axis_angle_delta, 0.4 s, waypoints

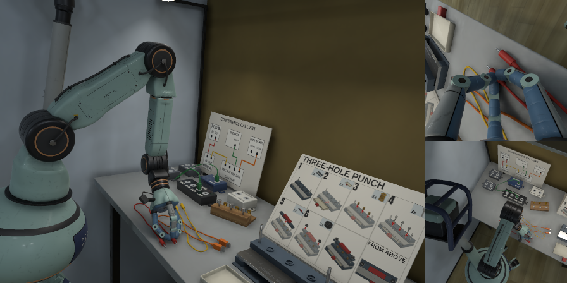R 317 -7 15, 23 -67 -71, -23 67 -71, 1, tips 0 -6 143, 10 1 144, -10 1 144. Base. Camera 242 -911 539, 19 95 -23, 98 -18 7

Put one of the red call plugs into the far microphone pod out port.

position: 0.0 0.1 1.2; rotation: 0.89 0.41 0.19 0.6; gripper: 0.0; thumb: 0.0 0.9 -0.5; index: -2.0 -0.7 -1.3; middle: 2.0 -0.7 -1.2
base: 0.0 0.0 0.0
